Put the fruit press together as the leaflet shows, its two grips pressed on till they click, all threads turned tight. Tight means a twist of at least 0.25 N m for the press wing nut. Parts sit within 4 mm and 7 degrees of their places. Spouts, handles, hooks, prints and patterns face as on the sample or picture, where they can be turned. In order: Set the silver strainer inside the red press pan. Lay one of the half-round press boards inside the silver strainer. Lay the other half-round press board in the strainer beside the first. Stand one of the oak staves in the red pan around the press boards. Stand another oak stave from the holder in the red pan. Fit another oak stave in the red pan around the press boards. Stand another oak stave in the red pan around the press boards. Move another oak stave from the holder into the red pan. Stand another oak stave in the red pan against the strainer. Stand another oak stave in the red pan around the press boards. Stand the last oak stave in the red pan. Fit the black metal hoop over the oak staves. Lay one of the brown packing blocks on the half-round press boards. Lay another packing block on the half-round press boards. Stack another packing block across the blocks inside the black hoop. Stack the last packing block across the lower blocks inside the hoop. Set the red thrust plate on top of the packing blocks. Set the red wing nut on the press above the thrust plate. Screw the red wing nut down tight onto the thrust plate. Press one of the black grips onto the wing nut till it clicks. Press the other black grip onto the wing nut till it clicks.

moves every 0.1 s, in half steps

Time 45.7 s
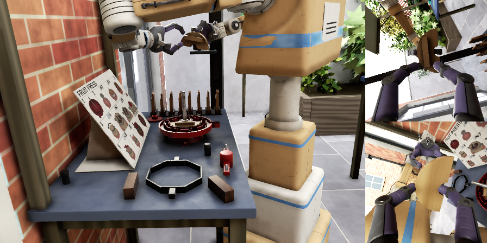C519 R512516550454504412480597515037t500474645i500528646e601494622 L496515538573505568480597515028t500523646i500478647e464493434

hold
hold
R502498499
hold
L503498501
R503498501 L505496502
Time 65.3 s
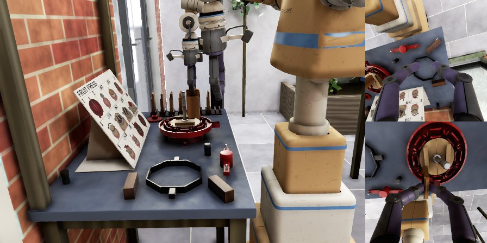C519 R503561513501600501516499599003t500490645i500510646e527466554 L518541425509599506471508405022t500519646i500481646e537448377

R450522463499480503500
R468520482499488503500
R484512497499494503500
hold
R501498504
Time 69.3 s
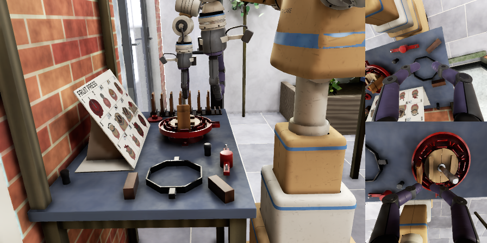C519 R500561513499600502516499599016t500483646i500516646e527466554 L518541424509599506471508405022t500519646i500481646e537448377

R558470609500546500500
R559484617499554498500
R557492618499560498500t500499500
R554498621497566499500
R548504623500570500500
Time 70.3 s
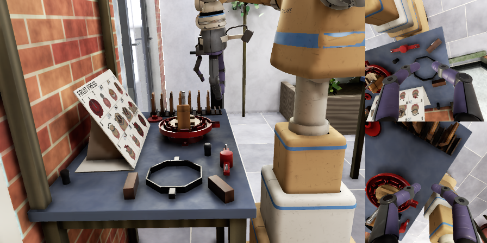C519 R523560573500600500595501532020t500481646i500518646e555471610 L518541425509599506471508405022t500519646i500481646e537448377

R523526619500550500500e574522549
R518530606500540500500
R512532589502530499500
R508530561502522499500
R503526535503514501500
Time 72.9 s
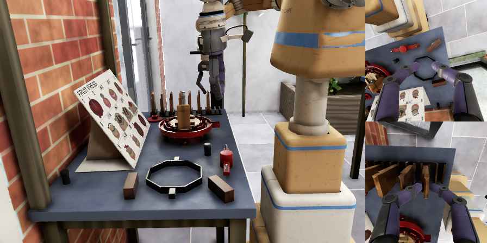C519 R526582600500600500600500494013t500485646i500514646e567483618 L518541425509599505471508405022t500519646i500481646e536448377

Rt500504500i500495500
R504496499t500504500i500495500
Rt500504500i500495500
Rt500499500i500499499
Rt500505498i500491496
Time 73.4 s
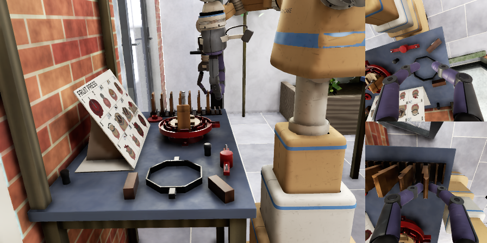C519 R526582600500600500600500494007t500487646i500511647e567483618 L518541425509599505471508405022t500519646i500481646e536448377

Rt500511495i500483492
Rt500515493i500479489
R502496499i500480490
Ri500480490
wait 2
R502482499
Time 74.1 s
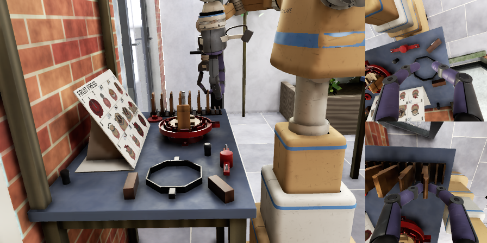C519 R526582600500600500600500494003t500489645i500509646e567483619 L518541425509599505471508405022t500519646i500481646e536448377

R502466499
R503446497
R501434491500498500500
R496428465500480500500
R488432434502458499500
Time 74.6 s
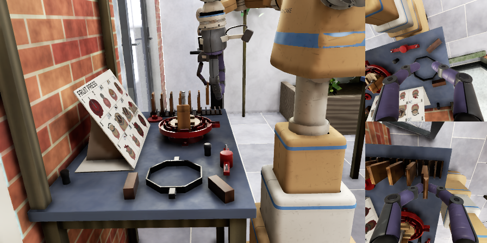C519 R525569598499600500600501499003t500489645i500509646e570479619 L519541425509599505471508405022t500519646i500481646e536448377

R483444404501440497500e437462464
R478456391501432497500e427450453
R480466390500426500500e428454446
R482472396500422500500
R485480403499420498500
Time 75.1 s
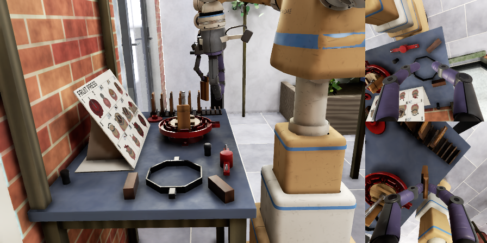C519 R520559572499600501583500556003t500489645i500509646e553468608 L518541425509599505471508405022t500519646i500481646e537449377

R485484409499420498500
R485486414497422499500
R485488414498420501500
R484490416498422501500e455484431
R484492412500418500500e455482425
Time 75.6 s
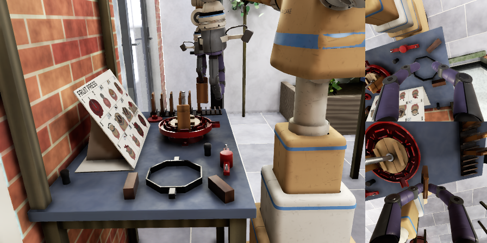C519 R516556550500600500526500597003t500489645i500509646e540464592 L518541425509599505471508405022t500519646i500481646e537449377

R483494408500420500500e457488418
R482498402498420501500e461494412
R482504396498422501500
R480512390500426500500
R482524400500438500500
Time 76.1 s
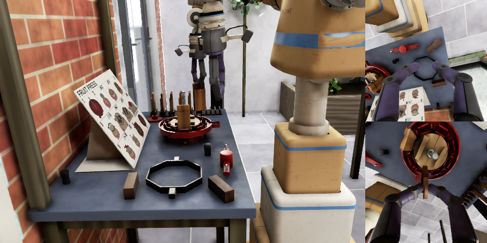C519 R510557524500600501458500591003t500489645i500509646e530463567 L518541425509599505471508405022t500519646i500481646e537449377

R487532419498450501500
R493534452498466501500
R498532477498478501500
R500520494499488503500
hold
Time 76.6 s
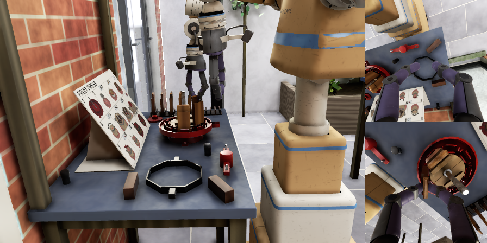C519 R508566511500600500433500575003t500489645i500509646e527468554 L518541425509599506471508405022t500519646i500481646e537449377

hold
hold
hold
hold
R502498506
hold
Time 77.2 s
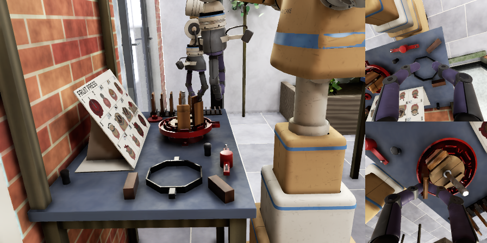C519 R508566511500600500433500575003t500489645i500509646e527468555 L518541425509599506471508405022t500519646i500481646e537449377

R504498505
hold
hold
hold
R503500503
R503506503
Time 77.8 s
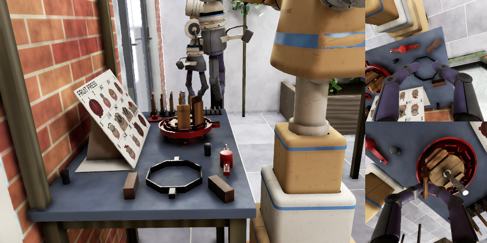C519 R508566512500600500433500575003t500489645i500509646e527468555 L518541425509599506471508405022t500519646i500481646e537449377

R503510503
R503510503
R503508503
R503508503
R503508501
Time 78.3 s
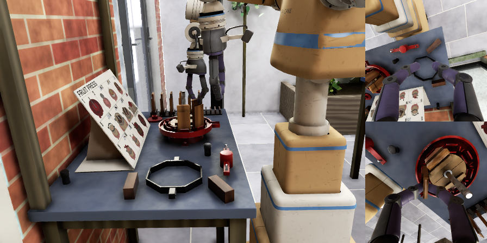C519 R508569512500600500433500575003t500489645i500509646e527470555 L518541425509599506471508405022t500519646i500481646e537449377

R503510501
R503510501
R503510501
R503508501
R503508503
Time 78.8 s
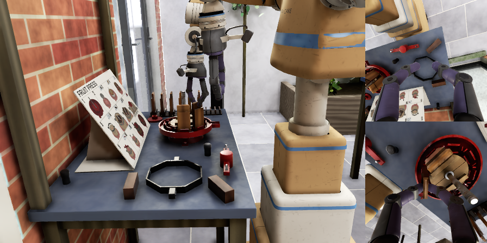C519 R508572512500600500433500575003t500489645i500509646e526472554 L518541425509599506471508405022t500519646i500481646e537449377

Rt500515493i500481491
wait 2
Rt500511495i500485493
R503496501t500504499i500495498
Rt500499500i500501500
R503492503t500497500i500503500
R504470505500504500500t500496500i500503500
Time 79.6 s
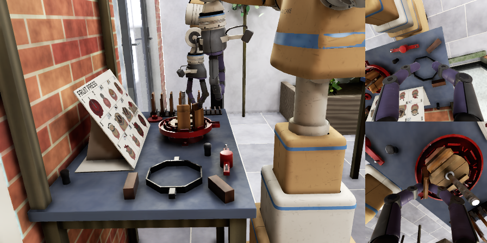C519 R508572512500600500433500575008t500487646i500511646e526472554 L518541425509599506471508405022t500519646i500481646e537449377

R504450516500510500500t500500499i500499500
R507448553500530500500t500496500i500505500
R510458595500554500500i500505500
R511472620498572501500i500505500
R513482625497582499500i500503500
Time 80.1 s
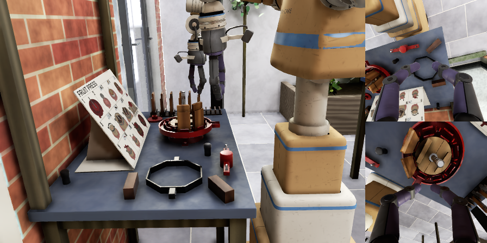C519 R509562528499600500463500593017t500482645i500516646e530466572 L518541425509599506471508405022t500519646i500481646e537449377

R512490613499584498500
R511494603502586499500
R510498595502586499500
R510498588500584500500
R510500590500586500500
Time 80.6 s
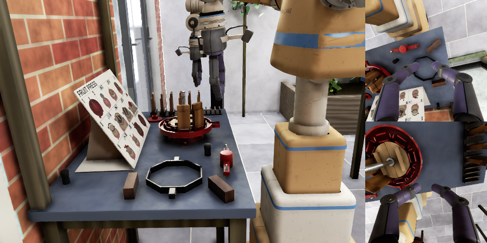C519 R512561554500600499536501593019t500482646i500518646e540469594 L518541425509599506471508405022t500519646i500481646e537449377

R510502590502586499500
R509506593502588499500
R510506595500586500500
R510510605500584500500
R512514611502582499500
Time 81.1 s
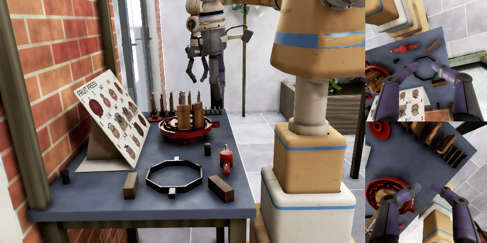C519 R513563579500600499590500543019t500482646i500518646e553473609 L518541425509599506471508405022t500519646i500481646e537449377

R512522611502574499500
R511526598500560500500e532516522
R509530569500542500500
R505526537503526501500
R503516514503512501500
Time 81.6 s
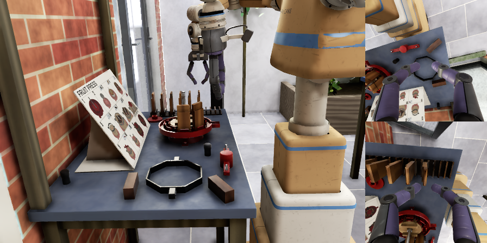C519 R515570600500600499600500496019t500482646i500518646e561478615 L518541425509599505471508405022t500519646i500481646e537449377

hold
R501496497
hold
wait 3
R502496493
hold
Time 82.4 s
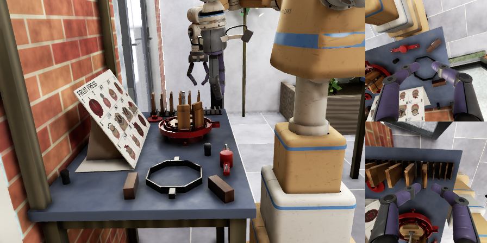C519 R515571601500600500600500495019t500482646i500518646e561478615 L518541425509599505471508405022t500519646i500481646e537449377

hold
hold
R501512497
R499528498
R499538498
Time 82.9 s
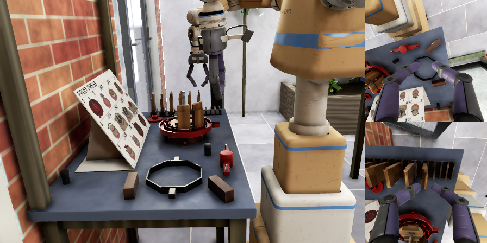C519 R515574600500600500600500495019t500482646i500518646e560479615 L519541425509599505471508405022t500519646i500481646e537449377

R499538498
R502532499
R504524499t500504500i500496500
R502512499501502502500
Ri500496500
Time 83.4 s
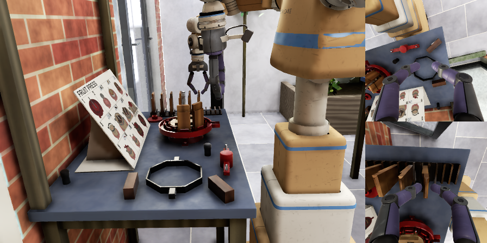C519 R514582600500600500600500495014t500485646i500515646e559483614 L518541425509599505471508405022t500519646i500481646e537449377

R501498497t500504500i500496500
Ri500496500
Rt500504500i500496500
Rt500504500i500498500
R504494499t500504498i500493497
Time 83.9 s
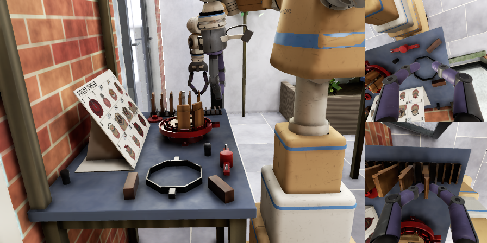C519 R514582600500600500600500494006t500489646i500512647e559483614 L518541425509599505471508405022t500519646i500481646e537449377

R504482499t500509496i500484493
R502466499t500513493i500478488
R502446499i500479489
R502432493t500514494i500479490
R498412477499494498500
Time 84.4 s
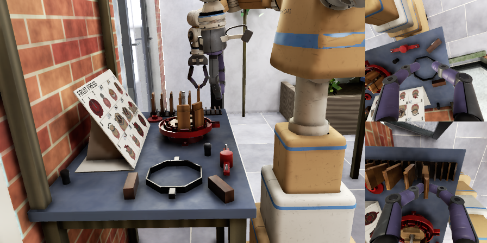C519 R514573600499600500600501494003t500490645i500510646e561479615 L518541425509599505471508405022t500519646i500481646e537449377

R492402456499488498500e482444481
R478402429501480497500e463432465
R466414410501476497500e445430444
R453436398499470498500e433442429
R442454391500468500500
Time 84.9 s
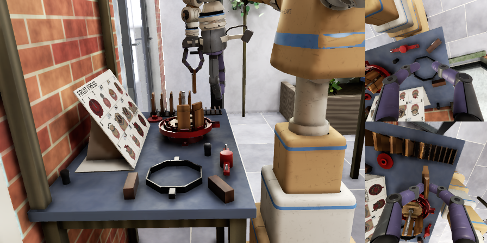C519 R507552582500600500599500512003t500490645i500510646e552464605 L518541425509599505471508405022t500519646i500481646e537449377

R441474388500466500500
R443488382500466500500
R447500381498466501500
R451510380499468503500
R457520379499470503500
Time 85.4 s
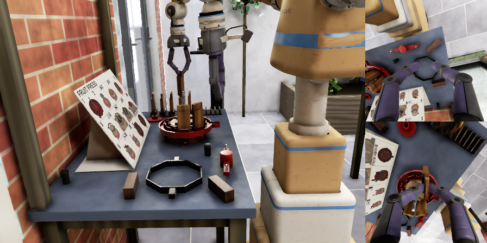C519 R493550553501600500592499540003t500490645i500510646e535462581 L518541425509599505471508405022t500519646i500481646e537449377

R461526378499472503500
R468532380498472501500
R475536383500474500500
R483542391501476502500
R489540408499480503500
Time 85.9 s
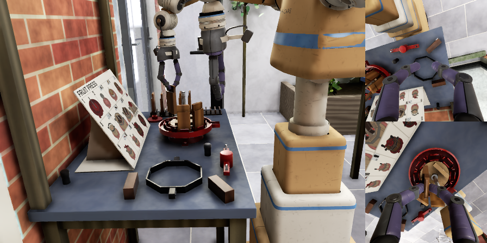C519 R484559523501600501580499561003t500490645i500510646e527470552 L518541425509599506471508405022t500519646i500481646e537448377

R493538436499486503500
R497530463499492503500
R500516489499496503500
hold
hold
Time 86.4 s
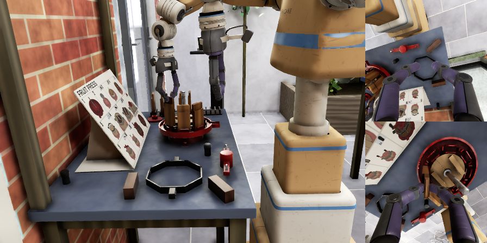C519 R483566513500600500575500567003t500490645i500510646e526475542 L518541425509599506471508405022t500519646i500481646e537448377

hold
hold
hold
hold
R507498506
R507498508
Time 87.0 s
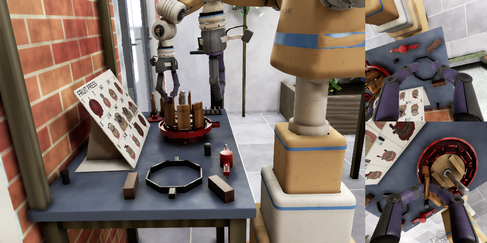C519 R483566513500600500575500567003t500490645i500510646e526475542 L518541425509599506471508405022t500519646i500481646e537449377

hold
hold
hold
R504500500
R504502499
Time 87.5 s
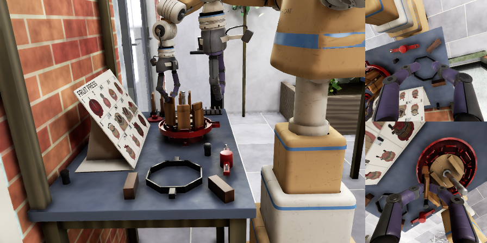C519 R483566513500600500575500567003t500490645i500510646e526475543 L518541425509599506471508405022t500519646i500481646e537449377

R504506499501500497500
R504506499
R504508500
R505508502
R503508503
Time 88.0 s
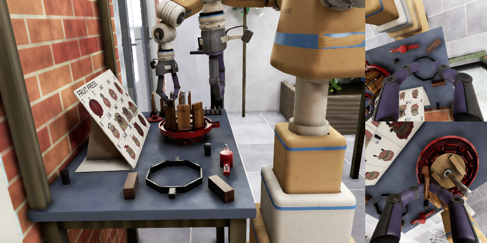C519 R483568513501600501575499567003t500490645i500510646e526477540 L518541425509599506471508405022t500519646i500481646e537449377

R503506503
R505506502
R505508502
R505508502
R503508503
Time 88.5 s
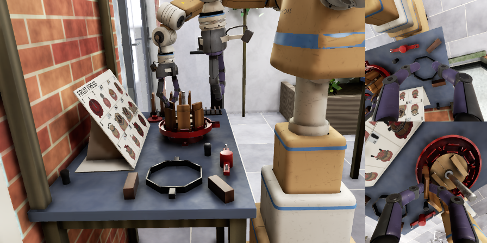C519 R483571513501600501575499567003t500490645i500510646e526479540 L518541425509599506471508405022t500519646i500481646e537449377

R503508503
R505508502
R505504502
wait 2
Rt500507497i500489496
Rt500500501i500499500
R505496502t500498500i500502500
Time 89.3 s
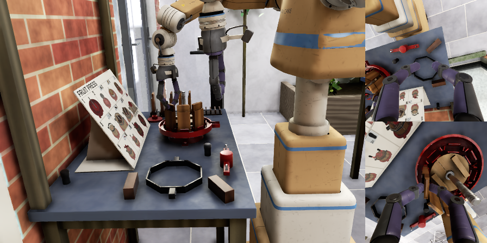C519 R483573513501600501575499567006t500489646i500511647e526481539 L518541425509599506471508405022t500519646i500481646e537449377

R505492502t500496500i500504500
R504472505500504500500t500496499i500504499
R505448509500512500500t500501500i500499500
R512434532501538502500t500496500i500504500
R519434561501564502500
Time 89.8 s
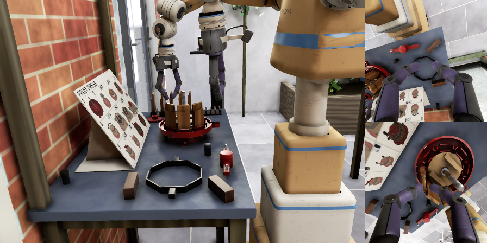C519 R484563516500600501585499553014t500485646i500515646e526475544 L518541424509599506471508405022t500519646i500481646e537449377

R523446583500580500500t500495500e502466591
R522464588499584498500e508470585
R522478581500584500500e512476572
R521484573500584500500e513482563
R521488569500584500500e515486558
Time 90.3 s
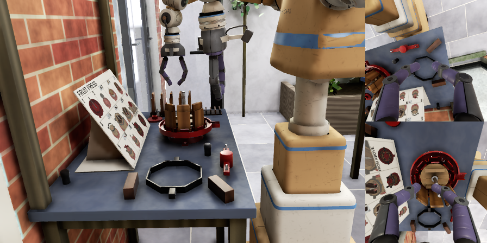C519 R489555536500600500598500482020t500481646i500518646e529467566 L518541425509599506471508405022t500519646i500481646e537449377

R520490565500584500500e514492550
R519494563500586500500e515496546
R516494560500584500500e514502542
R515496558500584500500e513508540
R517498558500584500500e516500537
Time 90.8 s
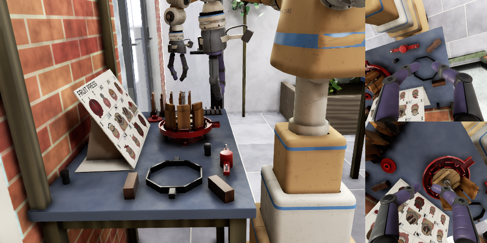C519 R492554552500600500560500420020t500481646i500518646e533466580 L518541425509599506471508405022t500519646i500481646e537449377

R518500555500584500500e518498536
R516498554500584500500
R516500554500586500500
R515502556500586500500e518502532
R517502558500584500500e520500531
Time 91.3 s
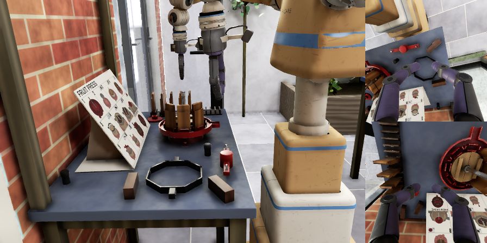C519 R496555566500600500489500401020t500481646i500518646e539466591 L518541425509599506471508405022t500519646i500481646e537449377

R517502556500582500500e521508533
R517506558500584500500e522518535
R517508562500584500500e521518533
R518510566500586500500e523516532
R519514568500584500500e524510530
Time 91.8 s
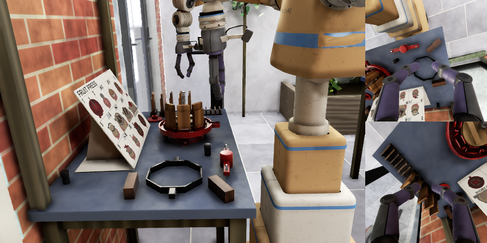C519 R499558582501600499425500434020t500481646i500518646e545469601 L518541425509599506471508405022t500519646i500481646e537448377

R521522573502584499500e526516531
R521528578503582501500e526522531
R521538573503576501500e523530528
R519542561500568500500e516532520
R513542540500552500500e506532511
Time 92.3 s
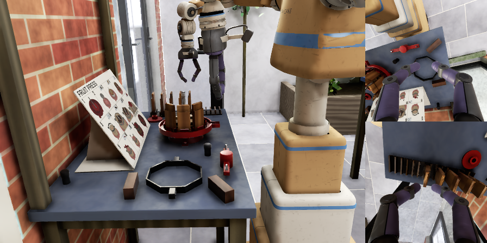C519 R504567600501600499400501495020t500481646i500518646e552475608 L519541425509599505471508405022t500519646i500481646e537449377

R508534521500534500500e499524503
R504518505501516502500e497512499
hold
hold
hold
